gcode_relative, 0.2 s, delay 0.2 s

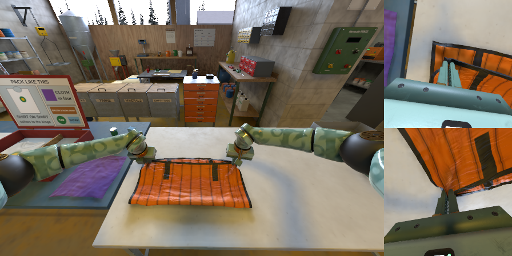R 590 -218 63, 16 -1 -99, 18 98 2, 4. L 600 223 65, 33 1 -94, 0 -100 -1, 4. Base. Head 0 35. Camera 158 0 581, 82 0 -57, 0 -100 0

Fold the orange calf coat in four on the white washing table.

T1 G91 G1 X11.6 Y-0.3 Z-9.6 A-0.4 B-0.7 C0.9 S0.0
T2 G91 G1 X11.1 Y0.5 Z-10.5 A0.1 B-1.4 C0.4 S0.0
